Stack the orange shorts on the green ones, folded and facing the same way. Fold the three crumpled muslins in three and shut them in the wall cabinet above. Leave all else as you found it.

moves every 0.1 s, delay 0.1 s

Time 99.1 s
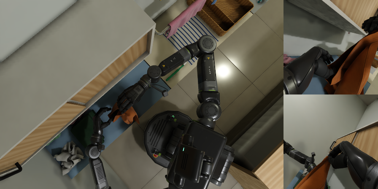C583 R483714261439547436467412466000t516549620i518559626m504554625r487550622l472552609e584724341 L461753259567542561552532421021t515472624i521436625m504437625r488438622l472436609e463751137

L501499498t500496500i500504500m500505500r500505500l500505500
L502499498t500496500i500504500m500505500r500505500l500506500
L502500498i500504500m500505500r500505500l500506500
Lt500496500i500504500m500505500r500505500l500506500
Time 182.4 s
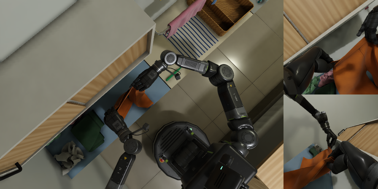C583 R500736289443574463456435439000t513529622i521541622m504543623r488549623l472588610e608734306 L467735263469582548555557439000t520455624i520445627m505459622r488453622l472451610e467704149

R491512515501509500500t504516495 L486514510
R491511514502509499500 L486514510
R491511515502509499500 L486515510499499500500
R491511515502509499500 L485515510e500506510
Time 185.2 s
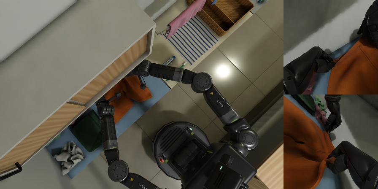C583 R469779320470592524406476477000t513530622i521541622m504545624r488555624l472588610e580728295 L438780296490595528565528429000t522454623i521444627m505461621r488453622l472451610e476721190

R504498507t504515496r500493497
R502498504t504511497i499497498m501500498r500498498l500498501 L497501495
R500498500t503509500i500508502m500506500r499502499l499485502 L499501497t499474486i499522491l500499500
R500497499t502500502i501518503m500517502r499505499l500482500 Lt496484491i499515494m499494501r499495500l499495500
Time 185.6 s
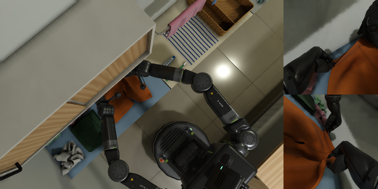C583 R469779320470592524406476477000t513531622i520543623m504547624r489557623l472586610e580728295 L438780296490595528565528429000t521454623i520444627m505461622r488453622l472451610e476721190

R501497500t502492502i500526501m500520500r499509499l500491499 L499500497t495506499i501500498m499481504r499487501l498484501
Rt501483502i500528501m501522500r500515498l501504498 Lt494521501i501489499m499476504r499477502l499479501
Rt501484501i500521500m500518500r500519497l501512498 Lt494523502i501487499m500479503r500484500l501485500
Rt500490500i500510500m500512500r500517497l502511498 Lt495521501i501488499m501488500r501491499l502494499
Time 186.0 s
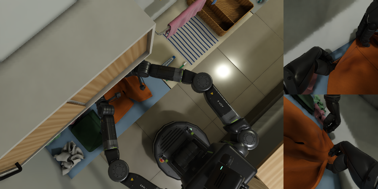C583 R469779320471592525405476478036t515521625i521574625m504571625r488571622l472576610e580727295 L437780295489596527565528429011t518465623i521438626m503440625r486435623l471433611e476722190

Rm500505500r499515498l501505499 Lt496514500i500496499m501493500l501497499
Rr499510499l500500501
Rr499505500l500498501
Rr500500501 Lt499501500
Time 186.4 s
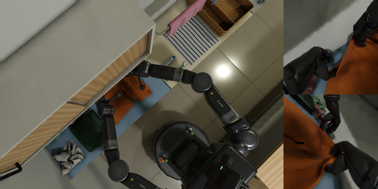C583 R469779320471592525405476479050t515515624i521579625m504579625r487589619l473583609e580727295 L437780295489596527565528429037t514482624i521430625m504431625r487430622l472429610e476722190

Rr500498501l500499500 Lt500499500
Rr500496501 Lt500498500
Rr500495501 Lt500497500
Rr500495501 Lt501496500
Rr500495501 Lt501496500
hold
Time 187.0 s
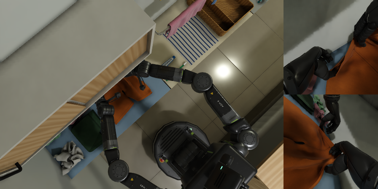C583 R469779320471592525405476479050t515514624i521579625m504579625r488584621l473582609e580727295 L437780295489596527565528429034t514480624i521430625m504430625r487430622l472428610e476722190

hold
Lt500499500
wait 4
R501498498
hold
hold
hold
R501493498500501501500e500495501 L500493501500500501500t500501500i500499500r500499499l500499500e503496505
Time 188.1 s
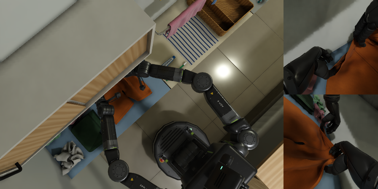C583 R469779320471592525405476479050t515514624i521579625m504579625r488580622l473582609e580727295 L437780295489596527565528429031t515476624i521430625m504430625r487430622l472428610e476722190

R501488498499501503500e502492502 L499488503500500502500m500498500r500498499l500498500
R501485498499501504500e503493503 L499484503500499503500r500498500
R502485498499502503500e504495503 L500486501500499503500t500502500i500498500r500498500l500498500
R502486498499502503500e503495503 L501486500500500503500m500499500
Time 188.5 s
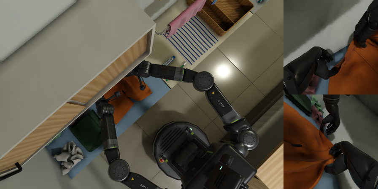C583 R469775319468591525406472480050t515514624i521579625m504579625r488580622l473582609e582724296 L436777296487595527565529430033t515477624i521430625m504429625r487429621l472427610e477719191

R502485499499502503500r500498500l500498500 L501485498501502503500t500502500i500498500m500498500r500498500l500498500
R506485496498501502500t501505500i500497500m500499500r500494500l500494500 L503484495502506504500
R512484493497501501500t501509499i500495500m500497500 L506482492502510506500t500502500i500498500m500498500r500498500l500498500
R518483489496501501500t501511499i500494500r500496500l500496500 L508481489502513507500
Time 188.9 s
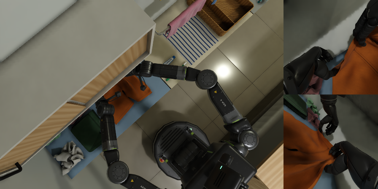C583 R470770319465591524407468483049t515515624i521579625m504579625r488578622l473579609e584720298 L436771296483594529561533428037t515479624i521427625m504427625r487427621l472425610e476716188

R524483486495501501500i500495500m500496500r500496500l500497500 L510482486503513506500t500502500i500498500m500498500r500498500l500498500
R528487484495500501500t499494501i500502500m499500500r500503500l500503500 L511485485503513506500t500502500
R530490484496500500500t499492501m500501500e526479508 L512489485502513506500
R530492484496501499500 L511492486501511504500
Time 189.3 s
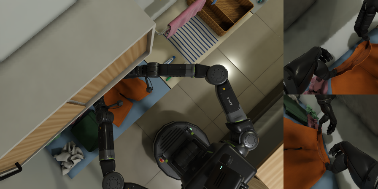C583 R479763313464591518407466486036t516524624i521573625m504575625r488573622l472575609e595712302 L440764291480591536543541419041t515481624i521425625m504425625r487425621l472423610e471712178

R530493484495501497500t500498500r500501500 L510494487499509502500e498487488
R531496484495501495500 L510496487498508501500e500483492
R534497485495501495500 L509496487497508501500e501482493
R536496485496500495500 L510497487497507500500
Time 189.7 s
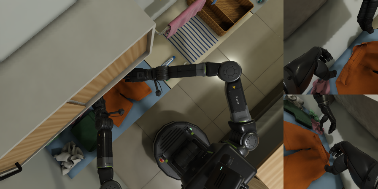C583 R491761307467594513406469490044t515517625i521577625m504577625r488577622l472579609e606703304 L444761286481590538528542414042t515482624i521425625m504425625r487424621l472423610e469708171

R539497484496500495500i500499500m500499500r500499500 L510496487497507500500e500489492
R541496484495501496500 L510497486497507501500e499493490
R543497484495501495500t500501500i501500500l500499500 L511497486497507501500e498497489
R545497483496500495500i500499500 L511497486498508501500e497501487
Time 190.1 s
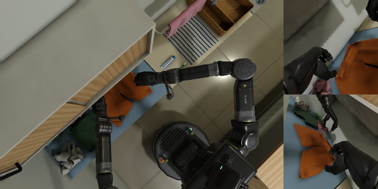C583 R505760301473596508404473492044t515517624i521576625m504576625r488577622l472579609e619699306 L447760281484592537520539410042t515482624i521425625m504425625r487424621l472423610e469703167

R548499483496500495500 L511499486497508501500e496506486
R549498483496501495500 L511498486497507501500
R548500484495501495500 L511499487497507500500
R531499489 L507498491
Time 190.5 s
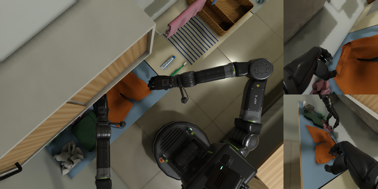C583 R528760293480598502402480495042t515518625i521575625m504576625r488576622l472578609e637699305 L452760275486593534508535407042t515482624i521425625m504425625r487424621l472423610e468704160

R512499496 L503499496500502500500
R501499499500499499500
hold
hold
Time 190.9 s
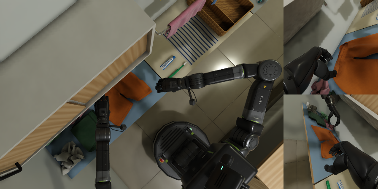C583 R536760291482598499402482496042t515518625i521575625m504576625r488576622l472578609e644701304 L453760273488593534504534406042t515482624i521425625m504425625r487424621l472423610e467705158

hold
L502498498 B501500500
L503499497 B503500500
L503499496 B505500500
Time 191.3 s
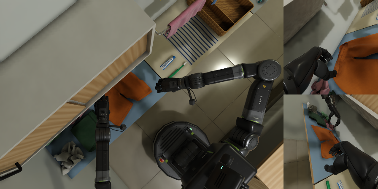C583 R536759291482598499402482495042t515518625i521575625m504576625r488576622l472578609e644701304 L454760273488593534504534406042t515482624i521425625m504425625r487424621l472423610e467705158

L504500494 B506500500
L506499493 B508499500
L508498491 B510499500
L509498491 B512499500
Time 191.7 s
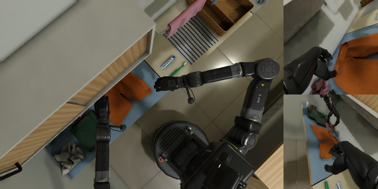C583 R534760293482598499402482495042t515518625i521575625m504576625r488576622l472578609e642701306 L453760272488593534504534406042t515482624i521425625m504425625r487424621l472423610e465704158

L509500490 B513500500
L509500489 B514500500
L510499488 B515499500
L511498488 B516499500
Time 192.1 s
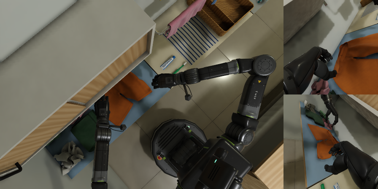C583 R530760297482598499402482495042t515518625i521575625m504576625r488576622l472578609e638701310 L453760273488593534504534406042t515482624i521425625m504425625r487424621l472423610e461703158

L512499488 B516499500
L512499488e500500489 B516499500
L512499487e500500488 B516499500
Re498497500 L511499488e499501490 B516499500
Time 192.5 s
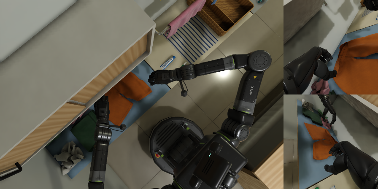C583 R526760302482598499402482495042t515518625i521575625m504576625r488576622l472578609e634701315 L453760273488593534504535406042t515482624i521425625m504425625r487424621l472423610e457704158

L511500487 B516499500
L511497489500500500500 B515499500
L510501489 B513500500
L509499490 B512500500
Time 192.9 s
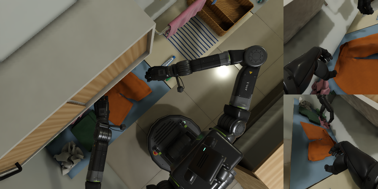C583 R521760307482598499402482495042t515518625i521575625m504576625r488576622l472578609e629700320 L453760273488593534504534406042t515482624i521425625m504425625r487424621l472423610e452705158

L508499490 B511499500
L507499492 B510499500
L506499494 B508500500
L505499496 B506500500
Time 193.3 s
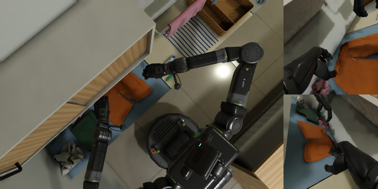C583 R518759310482598499402482495042t515518625i521575625m504576625r488576622l472578609e626700324 L453760273488593534504534406042t515482624i521425625m504425625r487424621l472423610e449706158

L504498496 B505500500
hold
L501499499
hold
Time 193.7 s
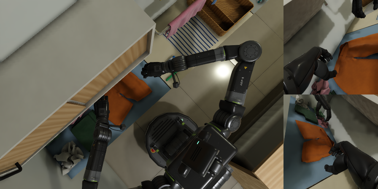C583 R516760312482598499402482495042t515518625i521575625m504576625r488576622l472578609e625700325 L453760273488593533504534406042t515482624i521425625m504425625r487424621l472423610e448707158

hold
hold
hold
R500503495 L497503502500494499500m500501500
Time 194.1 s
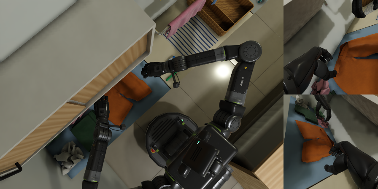C583 R516759312482598499402482495042t515518625i521575625m504576625r488576622l472578609e625700325 L453760273488593534504534406042t515482624i521425625m504425625r487424621l472423610e448707158

R500506489500499500500 L494507505500487498500r500501500l500501500
R499509487500498499500 L492510506501484498500t501495500i500502500m500502500
R499509488500498499500 L492509506501484499500t500498500r500502500
R499510488 L493509506501485499500t500497500r500501500l501501500
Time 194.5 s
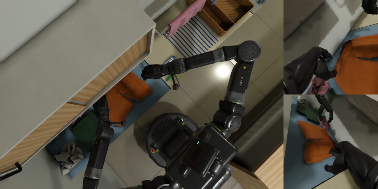C583 R516761309482598499402482494042t515518625i521575625m504576625r488576622l472578609e623700326 L451762274486594532516534407041t515481624i521425625m504425625r487425621l472423610e447711161

R500510489500499500500 L494509505501485498500t501494499i500503499m500503499r500501500l501502500
R500511489500498499500 L494510505501484498500t500499500i500501500m500501500
R500511490 L494510505501484499500t500496500i500502500m500502500r500501500
R500512490500498500500 L494510504501485499500t500503501i500500501m500499500
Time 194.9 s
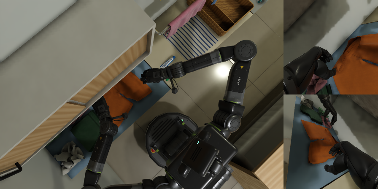C583 R516767304484599499402484492042t515518625i521575625m504576625r488576622l472578609e620702326 L447767277481594529540534415032t515476624i521428625m504428625r487426621l473425610e446716167

R500512490500498500500 L494510504501485499500m499500500r500501500e500506518
R500513490500498499500 L494511503501485499500m499500500e501506519
R500514491 L495511503501485499500t500501500m500501500r500501500l500501500e501508519
R500515491500499499500 L495512503501484499500e502509521
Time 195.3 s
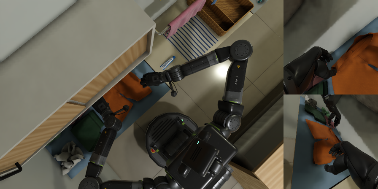C583 R515773300485599498402485489042t515518625i521575625m504576625r488576622l472578609e617704327 L444772279477594525559534427035t515478624i521428626m503428625r487427621l473425610e446719174

R500514492500498499500 L496511503501485499500
R500508495 L498506502501491500500
hold
hold
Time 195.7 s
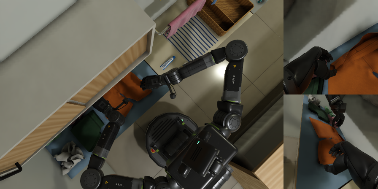C583 R515779298486599498402486487042t515518625i521575625m504576625r488576622l472578609e614707328 L442777280474594522573534440035t515478624i521428626m504429625r487428621l473426610e446723181

hold
hold
hold
R500500500 L500499499
R499500500 L500499500
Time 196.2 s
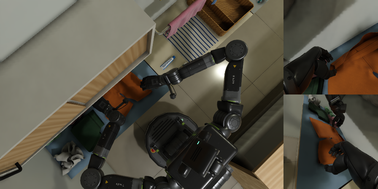C583 R515778298486599498402486487042t515518625i521575625m504576625r488576622l472578609e614707328 L442777280473594522572535440035t515478624i521428626m504429625r487428621l473426610e447723181

hold
L500499499
L500499499
hold
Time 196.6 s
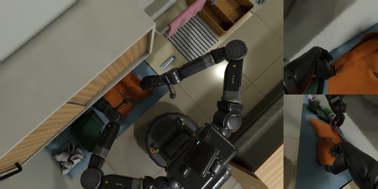C583 R515779298486599498402486487042t515518625i521575625m504576625r488576622l472578609e614707328 L442777280473594522572535440035t515478624i521428626m504429625r487428621l473426610e447723181

R501502499 L501501499
R501507499 L501505499
R501510500 L501509499
R501511500 L500510500
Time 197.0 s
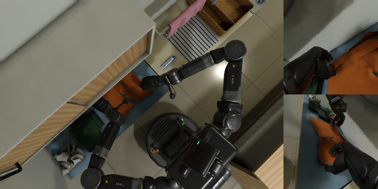C583 R515781298486599498402486487042t515518625i521575625m504576625r488576622l472578609e614708329 L442779280473594522572535440035t515478624i521428626m504429625r487428621l473426610e447724181

R501512499 L500510500
R501512499e496508501 L501510500
R501509499e497504501 L501507499
L500502499
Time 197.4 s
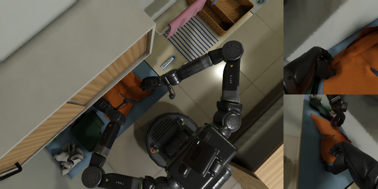C583 R515786298486599498402486487043t515518624i521575625m504576625r488576622l472578609e613711329 L442783281473594522572534440035t515478624i521428626m504429625r487428621l473426610e447727182

R501503499
hold
hold
R501503499501500498500t501499500 L499500501
R500504499501500496500 L496500502
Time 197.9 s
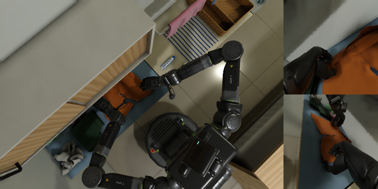C583 R515786298486599498402486487042t515518624i521575625m504576625r488576622l472578609e613711329 L442784281473594522572535440035t515478624i521428626m504429625r487428621l473426610e447727182

R500504500501500495500 L495500502
R500503500501500495500 L495500502
R501503500500500496500
R501502499
